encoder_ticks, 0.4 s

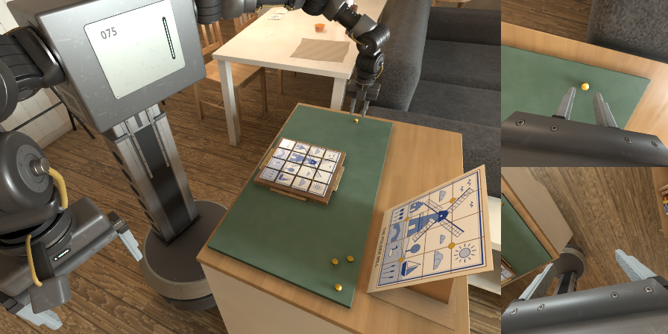R joints 131 43 -129 108 -72 24 148, 498 -359 353, 0 0 -100, 0 -100 0, 110. L joints 82 67 -118 67 -56 10 19, 438 651 64, 0 -1 -100, 97 26 0, 34. Torso joints 762. Base. Camera 788 -327 724, -51 51 -70, 75 66 -7
3533,2537,576,3272,1226,2324,3737,110,2983,2809,710,2807,1406,2167,2262,34,762,0,0,2048

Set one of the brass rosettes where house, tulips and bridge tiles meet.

3534,2537,576,3272,1226,2324,3737,110,2981,2807,710,2801,1408,2168,2259,34,762,0,0,2048
